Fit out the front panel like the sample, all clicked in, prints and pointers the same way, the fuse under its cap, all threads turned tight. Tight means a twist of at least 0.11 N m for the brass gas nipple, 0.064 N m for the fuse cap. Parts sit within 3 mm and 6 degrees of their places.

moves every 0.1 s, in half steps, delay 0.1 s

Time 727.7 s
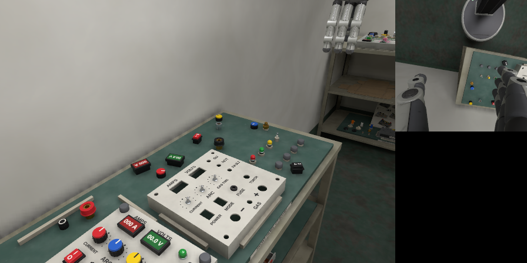C528 R610541465500600500446500416152t500408676i530590678m500590678r470590678e636418387

hold
Ri500503499r500503499
Ri500513494r500513494
Ri500520490r500520490
Ri500527483r500527483
Ri500521485r500521485
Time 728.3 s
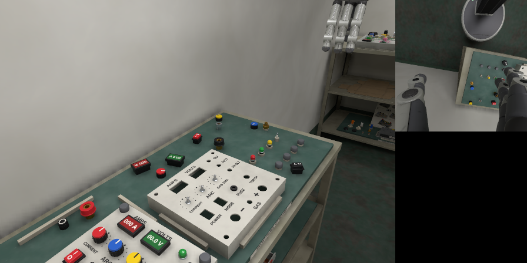C528 R609541465500600500446500416152t500408676i530606671m500590678r470606671e636418387

Ri500513489r500513489
Ri500507494r500507494
hold
hold
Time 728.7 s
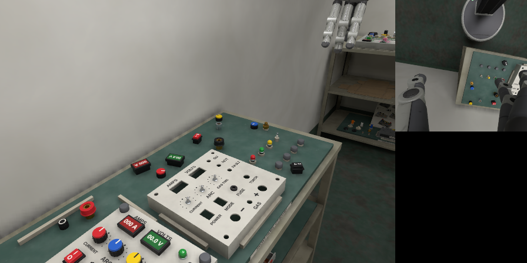C528 R609541465500600500446500416152t500407676i530624657m500590678r470624657e636418387

B500500502
B500500509
B500500518
B500500527
R497500499 B500500534
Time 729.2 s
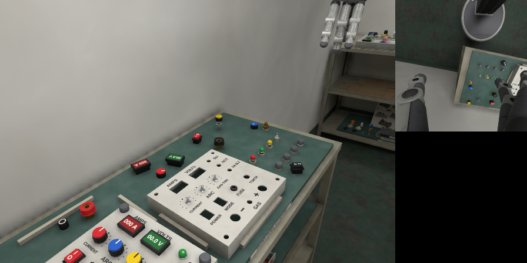C528 R606541464500600500448500415152t500407676i530625657m500590678r470625657e635418386

B500500542
R499500498 B500500549
B500500556
B500500562
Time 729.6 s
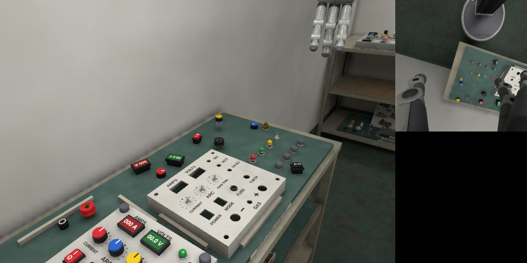C528 R590541454500600500461500408152t500407676i530625657m500590678r470625657e628418381

B500500567
B500500572
R500500498 B500500576
B500500578
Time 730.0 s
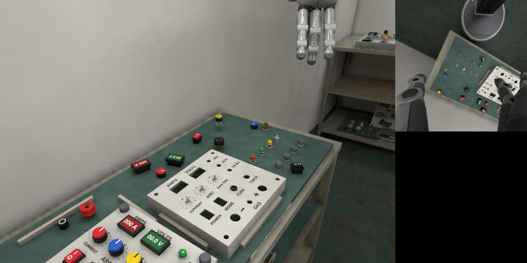C528 R571541439500600500479500402152t500407676i530625657m500590678r470625657e623418375

B500500579
B500500580
B500500581
B500500580
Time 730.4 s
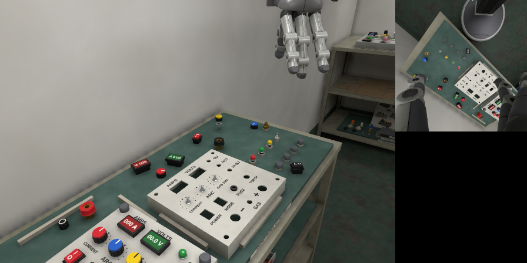C528 R550541410500600500506500400152t500407676i530625657m500590678r470625657e617418361

B500500578
B500500575
B500500571
B500500566
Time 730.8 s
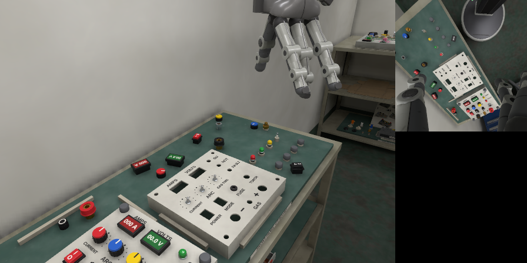C528 R539541384500600500527500404152t500407676i530625657m500590678r470625657e615418352

B500500561
B500500555
R499500502 B500500548
B500500541
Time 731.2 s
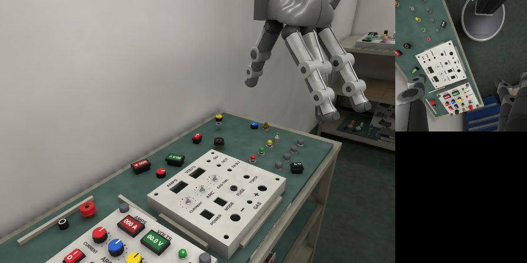C528 R534541360500600500545500410152t500407676i530625657m500590678r470625657e615418343

B500500533
B500500525
R501498503 B500500516
B500500508
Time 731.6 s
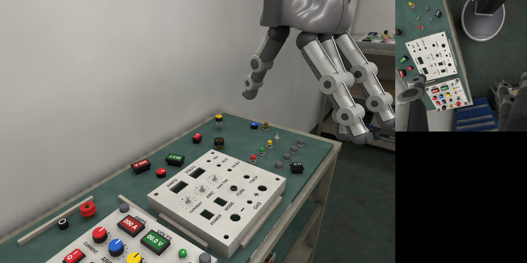C528 R534541346500600500554500416152t500407676i530625657m500590678r470625657e616418338

B505500502
B515500500
R497502498 B529500499
B541500499
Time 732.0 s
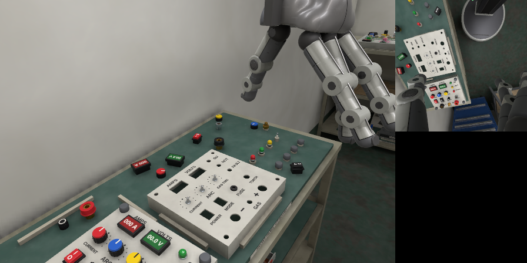C528 R532541344500600500555500417152t500407676i530625657m500590678r470625657e614418336

B551500500
B557500500
B560500500
B560500500
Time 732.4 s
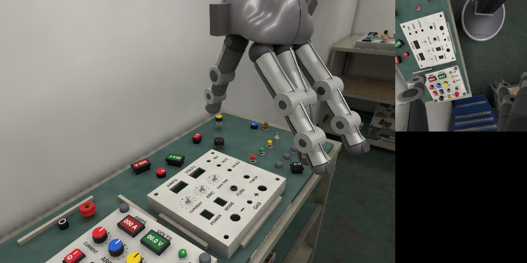C528 R511541330500600500555500417152t500407676i530625657m500590678r470625657e590418320

B556500500
B549500500
B539500500
B527500500
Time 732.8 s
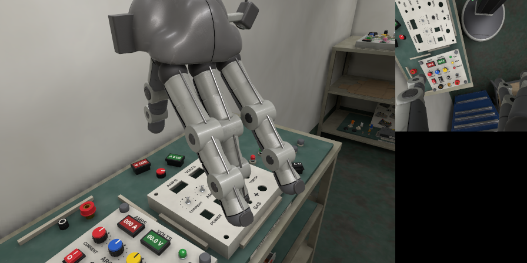C528 R493541318500600500555500417152t500407676i530625657m500590678r470625657e575418310

B514500500
B504500498
B500500492
B499500484
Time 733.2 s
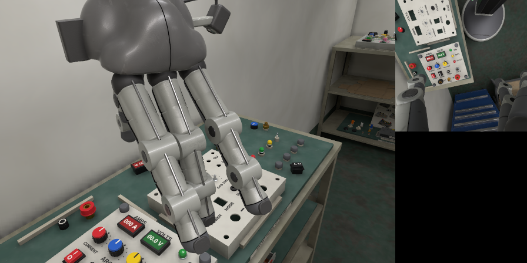C528 R487541314500600500555500416152t500407676i530625657m500590678r470625657e569418307

B500500476
R499500502 B500500468
R501500503 B500500461
B500500454
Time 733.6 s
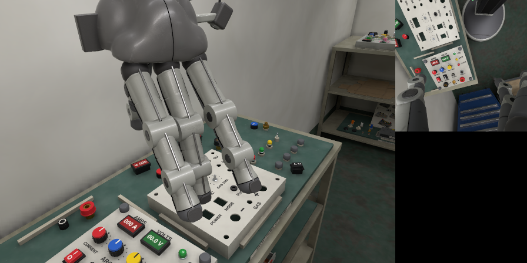C528 R487541323500600500549500413152t500407676i530625657m500590678r470625657e568418310

B500500448
B500500442
B500500437
R501500503 B500500433
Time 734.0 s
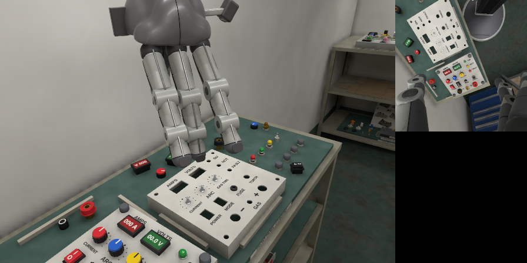C528 R490541344500600500535500406152t500407676i530625657m500590678r470625657e568418318

B500500428
B500500424
B500500421
B500500420
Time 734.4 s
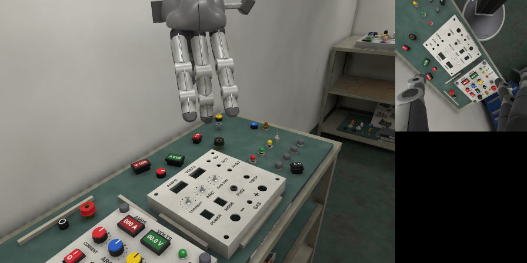C528 R499541371500600500513500401152t500407676i530625657m500590678r470625657e569418328

B500500419
B500500419
B500500418
B500500419
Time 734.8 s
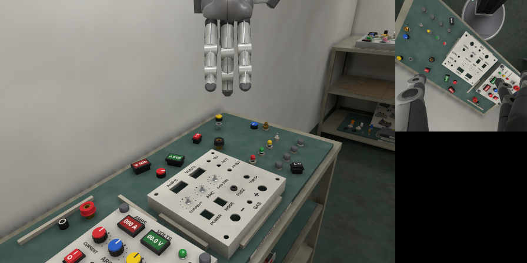C528 R519541402500600500485500401152t500407676i530625657m500590678r470625657e576418342

B500500421
B500500424
B500500427
B500500431
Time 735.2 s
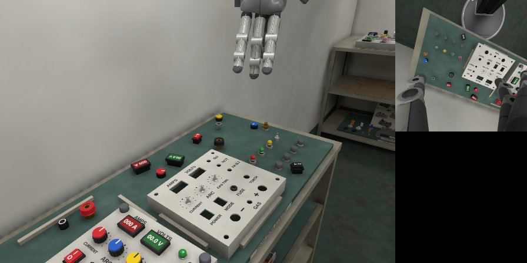C528 R539541421500600500465500406152t500407676i530625657m500590678r470625657e581418350

B500500437
B500500442
B500500447
B500500453
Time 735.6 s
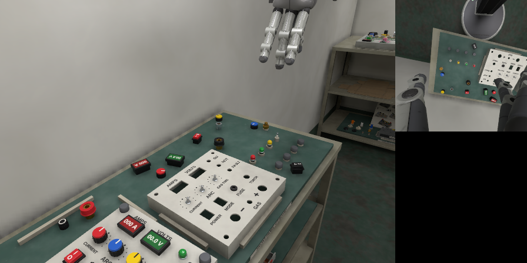C528 R561541434500600500447500415152t500407676i530625657m500590678r470625657e588418356

R499500498 B500500460
B500500468
B500500475
B500500483
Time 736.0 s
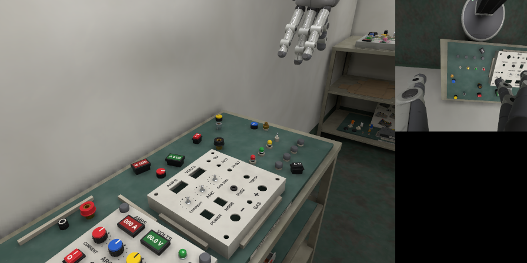C528 R578541440500600500436500423152t500407676i530625657m500590678r470625657e594418360

R497500500 B500500491
hold
hold
hold
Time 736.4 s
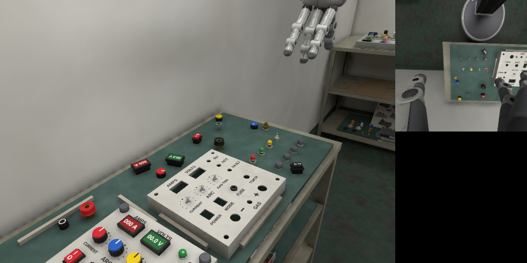C528 R581541441500600500434500425152t500407676i530625657m500590678r470625657e595418360

hold
R488500492500504500500t500507500m500493500
R470502480498508501500t500512500m500488500
R445514465498512501500t500511500m500489500
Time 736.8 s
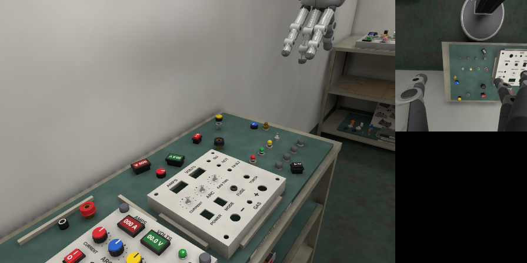C528 R579541440500600500433500426150t500412677i530625657m500585679r470625657e595418360

R422530453498518501500t500509499m500490499
R408548444498522501500t500507499m500490499
R403564440498524501500t500507500m500489500
R400574437498524504500t500507500m500488500
